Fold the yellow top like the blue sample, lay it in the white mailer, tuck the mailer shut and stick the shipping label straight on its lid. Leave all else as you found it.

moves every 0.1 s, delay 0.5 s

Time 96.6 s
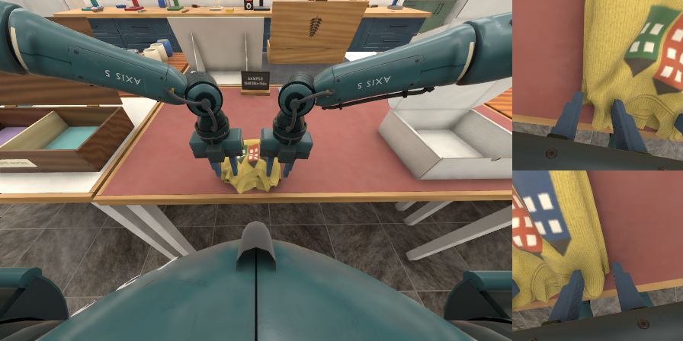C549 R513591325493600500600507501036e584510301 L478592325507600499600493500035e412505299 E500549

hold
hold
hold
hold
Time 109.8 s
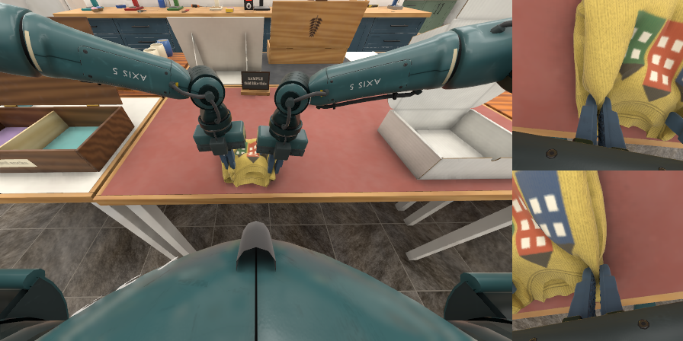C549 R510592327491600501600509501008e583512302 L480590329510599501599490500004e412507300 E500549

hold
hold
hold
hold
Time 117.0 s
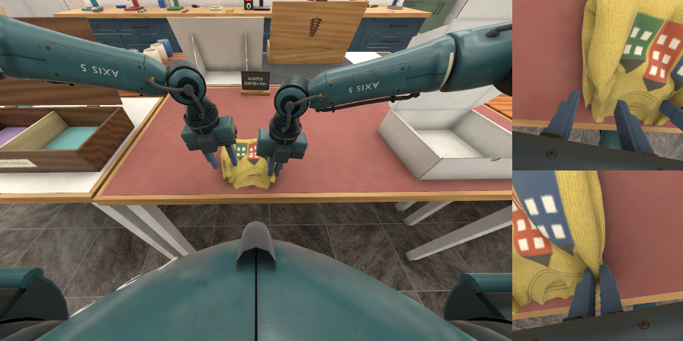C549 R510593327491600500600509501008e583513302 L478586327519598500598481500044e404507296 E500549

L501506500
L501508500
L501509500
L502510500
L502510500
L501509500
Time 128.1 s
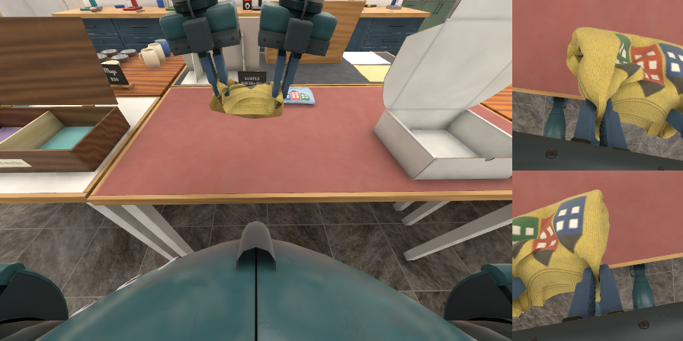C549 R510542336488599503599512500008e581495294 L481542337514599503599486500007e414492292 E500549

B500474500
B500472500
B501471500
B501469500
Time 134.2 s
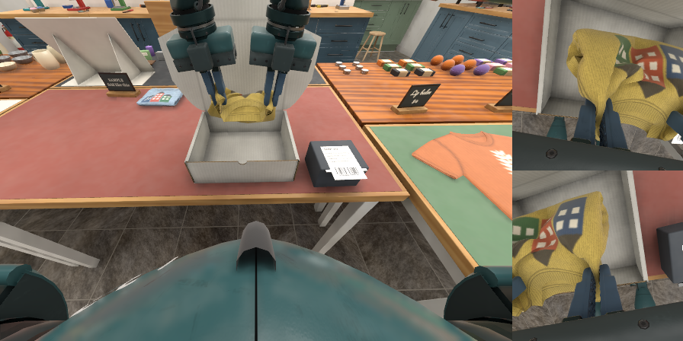C549 R507552345489599507599511502008e576499299 L477552345512599507599488501007e412497295 E500549

R500522503501501500500 L499522503
R500522501e499505503 L499522501
R500522498 L500522498500500501500
R500521497500500499500 L499522497
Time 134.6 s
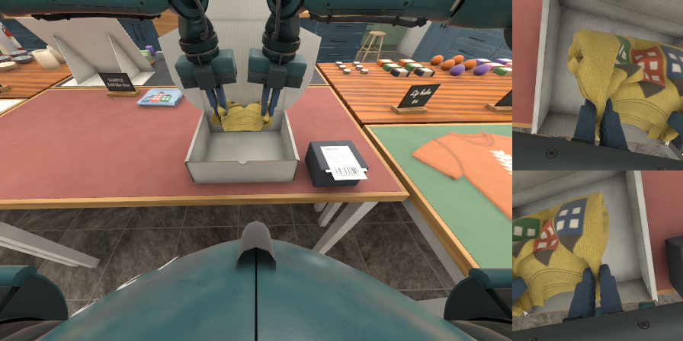C549 R505561348490599509599510502008e575503301 L477561348511599510599489501007e413500296 E500549

R501522496499500499500 L500522496500500501500
R500522495499500499500 L499522495499500501500
R501522494499500499500 L500521494498500501500
R501522493498500499500 L500521493498500501500
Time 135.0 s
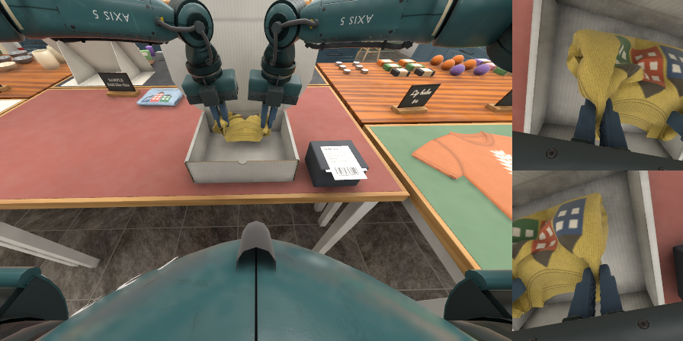C549 R505571348490599510599510502008e575506302 L476571349510599510599490501007e412503298 E500549

R501521493497500499500 L500521493498500501500e502505503
R501518494497500499500 L499518494498500501500e503504503
R501515494498500499500 L499515494497500501500
R501511495498500499500 L500511495
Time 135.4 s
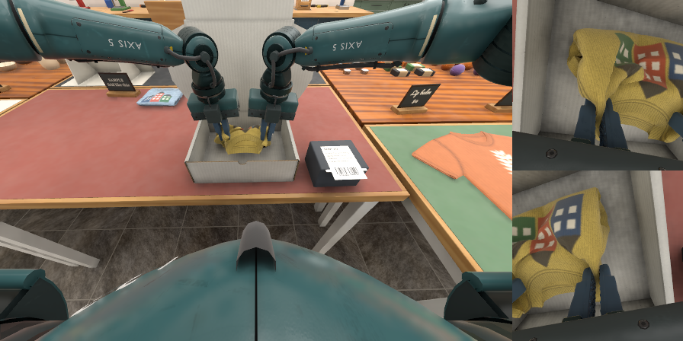C549 R505580346491599509600509502008e575510304 L476581346508599508600491501007e412507300 E500549

R500508496 L500508496
R500505498 L499504498499500500500
hold
hold
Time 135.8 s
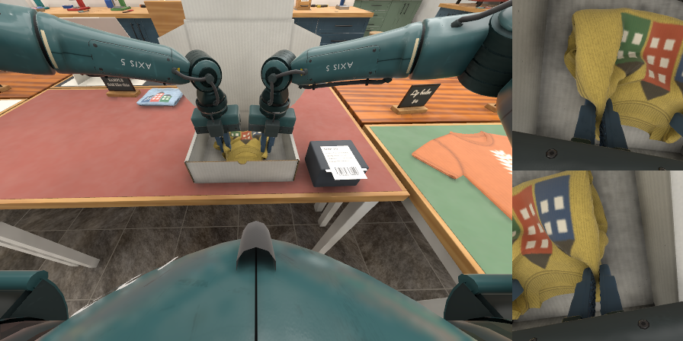C549 R506588344492600505600507501008e574513305 L476588343507600505600493501007e413509302 E500549

hold
L500500500500500501500
R501500501500500500505 L499500500500500501503
R503500500 L498500500
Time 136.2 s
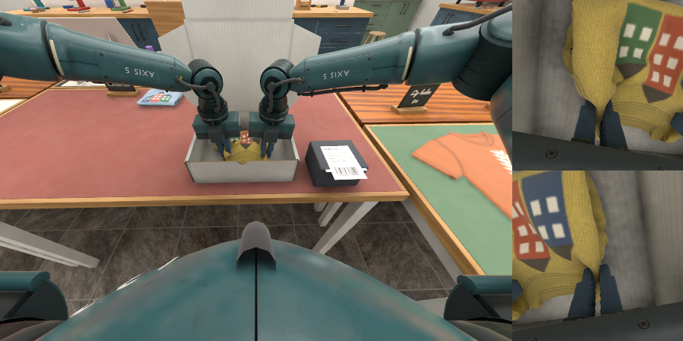C549 R506591342493600504600507502008e574514306 L476591342507600503600493501007e413510302 E500549

R504500500500500499506 L496500500500500500508
R505499500 L496500500500500501500
R504499500500500499509 L496500500500500501509
R504500500 L496500500
R504500500500500500509e501497499 L496500500500500501509
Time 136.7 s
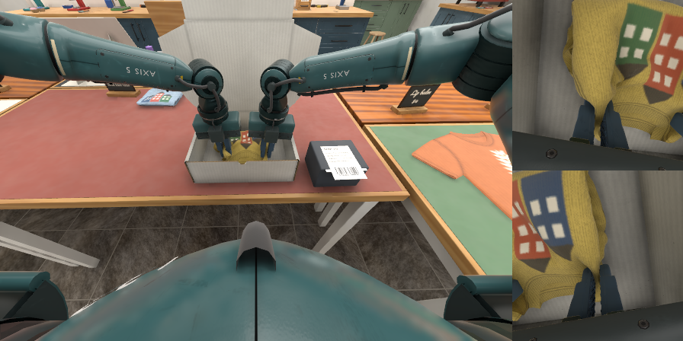C549 R506591343493600504600507501013e574514306 L476590342507600503600493501010e413510302 E500549

R504500500 L496500500
R503500500 L497499500
hold
R501500500499500499500
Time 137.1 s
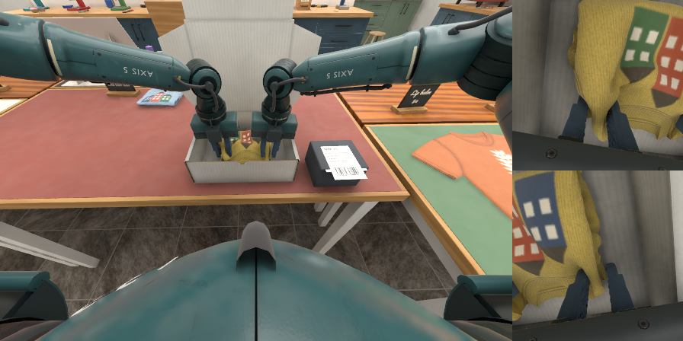C549 R508590342494600504600506501027e575514305 L474591342506600503600494501027e412510301 E500549

hold
R500500500500500500500
hold
hold
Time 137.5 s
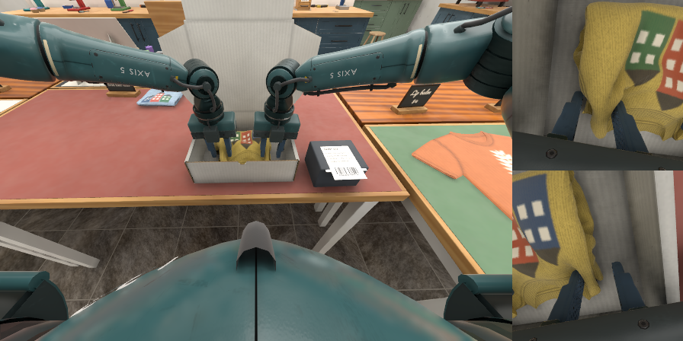C549 R509590342494600504600506502036e576513305 L472590342505600503600495501036e411510301 E500549

R501497500 L499497500
R502493500500500500504 L498493500500500500504
R503488499 L496488500
R504484499 L495485500
R505479500 L495480499
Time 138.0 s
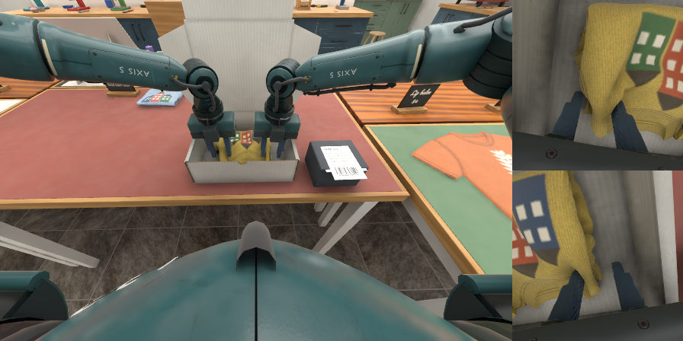C549 R510590342494600503600506502036e576513305 L472590342505600503600495501036e411510301 E500549

R506476500 L494476499500501500500
R507475500 L494475500e496488492
R507475501 L494476500
R507475502 L495475501
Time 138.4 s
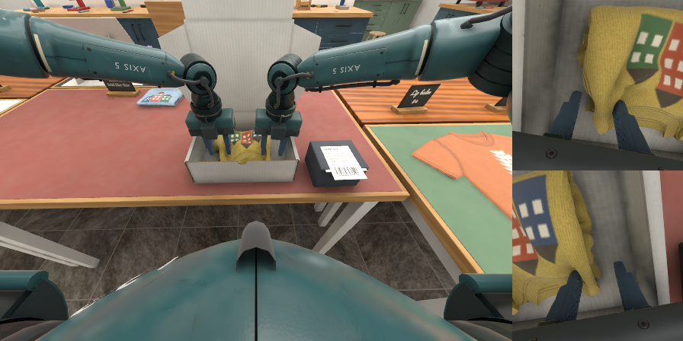C549 R511587342494600503600505501040e578511304 L471587342505600503600495502040e410508300 E500549

R506476502499500500500e502489494 L495475501499500500500
R506475502 L496475501498500500500
R507475502498499500500 L496475501
R506479502 L497479502499500500500
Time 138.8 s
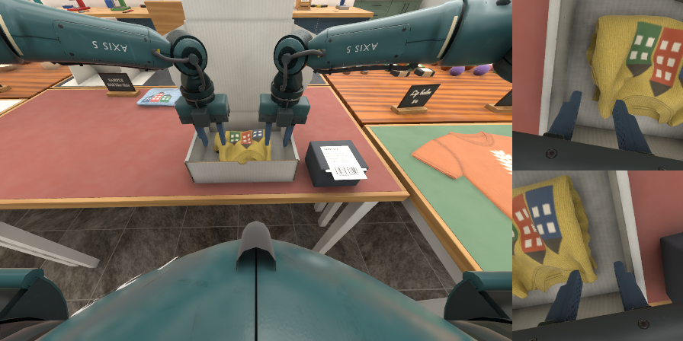C549 R513576342494600503600505501040e581507301 L469577342505600504600495501040e408504296 E500549

R504483503 L498483502499500500500
R503487502499500499500 L499487502499500500500
R502490501 L499490501499500500500
L500495500
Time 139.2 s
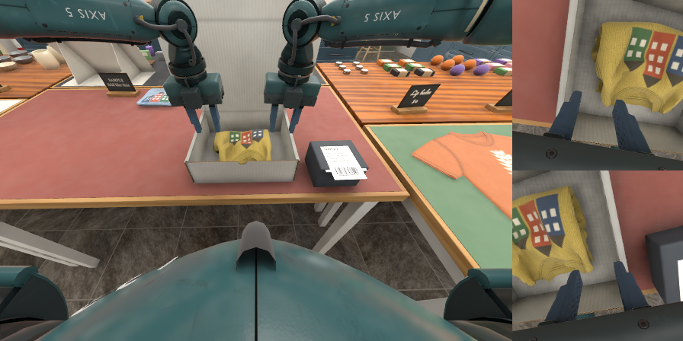C549 R516566343494600502600506501040e582503299 L467566343505600502600495501040e407501294 E500549

R501499501
hold
hold
R500500500 L500500500
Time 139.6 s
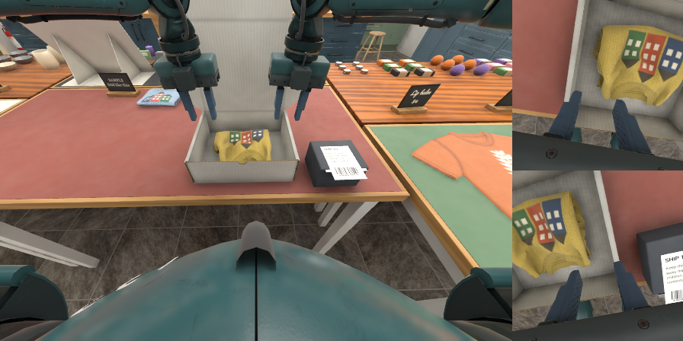C549 R518559344495600500600505502040e581502298 L466559344505600501600495501040e407500294 E500549

R500496500e500495499 L500496500e501493499
R500490500e500488499 L500490500e501487499
R499482499e500481499 L500482500e501481500
R499477499e500478499 L500477500e500478500
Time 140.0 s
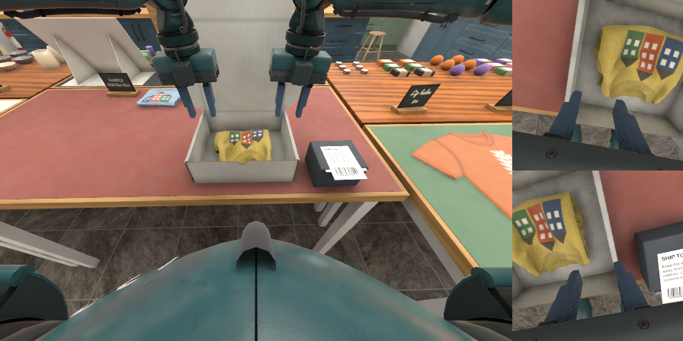C549 R518558344495600500600505502040e581502298 L466558344505600500600495501040e408500294 E500549

R500472500e500476499 L500472500e501476499
R500475501e500478499 L500475500e500477499
R500479500e500479500 L500479500e500479500
R500480500e501479500 L500480500e500480500
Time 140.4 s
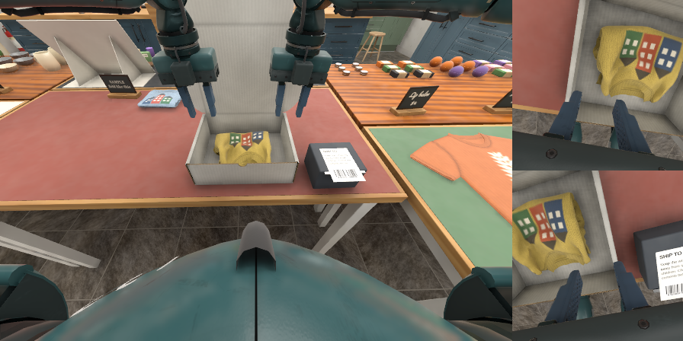C549 R518558344495600500600505502040e581501298 L466558344505600500600495501040e408499293 E500549

R500480500e501479500 L500479500e500479500
R500478500e501479500 L500478500e500479500
R500478500e500479500 L500479500e500479500
R500479500e500479500 L500480500e500479500
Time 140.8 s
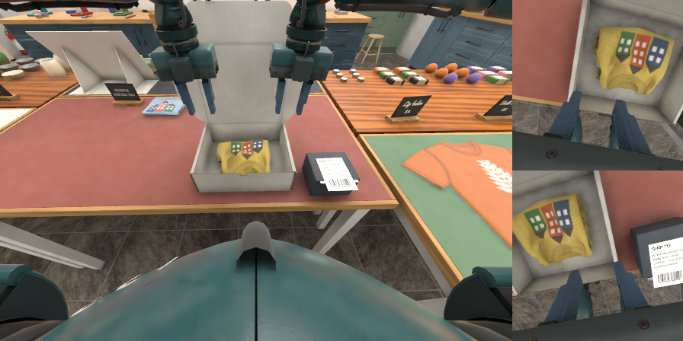C549 R518556344495600500600505502040e581501298 L466556344505600500600495501040e408498293 E500549

R500483500e501480500 L500482500e500480500
R500488500e501483501 L500487500e500483501
Re501491500
hold
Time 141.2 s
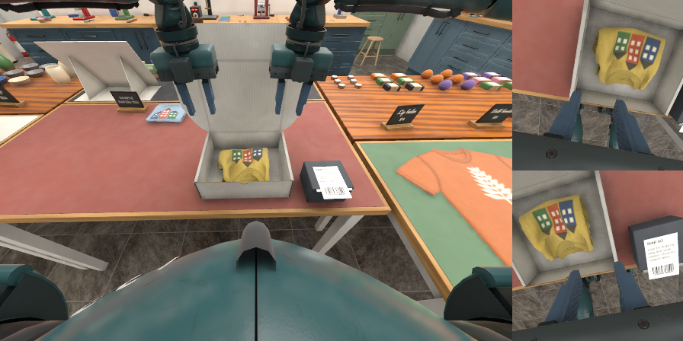C549 R518556344495600500600505502040e581501298 L466556344505600500600495501040e408498293 E500549

hold
hold
hold
R500497500500502501500 L497499500500498499500
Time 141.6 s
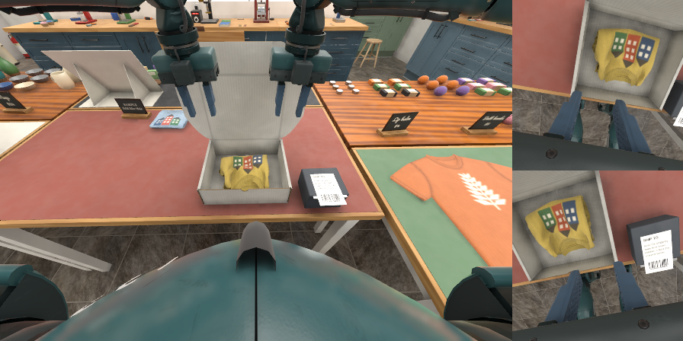C549 R518558344495600500600505502040e581501298 L466558344505600501600495501040e408499293 E500549

R501495501501504501500 L494498501501495499500
R501493501501505501500 L491497501501493498500
R501491501501506501500 L489497501501491497500
R501488501501509502500 L486497501501488496500
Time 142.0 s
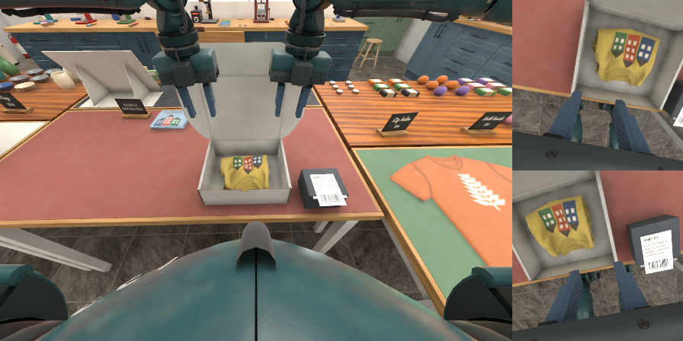C549 R518558344495600500600505502040e581501298 L466558344505600500600495501040e408499293 E500549

R501487502502510503500 L483496502501485495500
R501487502502511503500 L483496502501485494500
R501487502501511503500 L483497502501485494500
R501486503501511504500 L483497503501485494500e484501487
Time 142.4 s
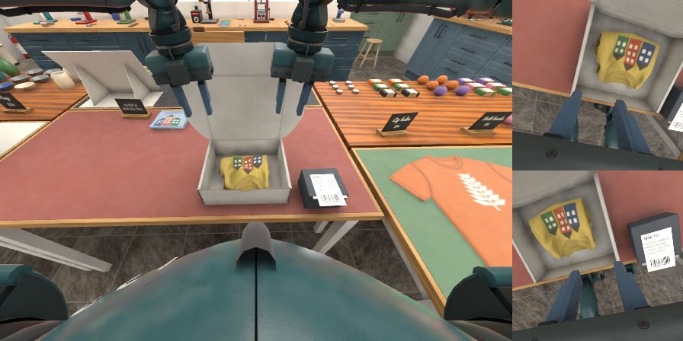C549 R519555345494600502600507495040e582500297 L463557344508600502599492511040e404499291 E500549

R501487503501510504503 L484497503501485494503
R501487503502510504500 L485497503501485494500
R501487504502510504500 L485498504500485493500
R500487504501510504500 L485498504500486493500
